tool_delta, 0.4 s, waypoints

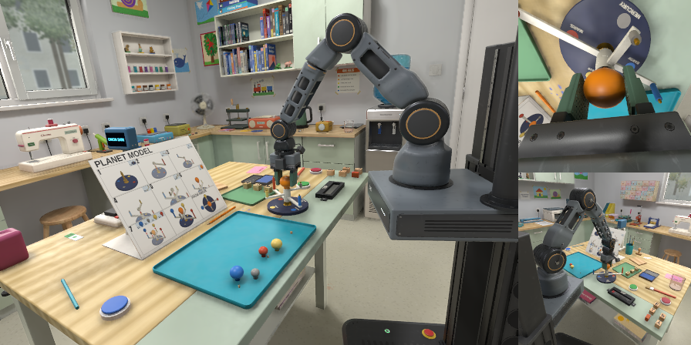R 71 337 1000, 0 100 0, 87 0 -50, 44. Base. Camera 437, -2 28 96, 100 8 0

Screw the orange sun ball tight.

R499499504500500512490 B500500500
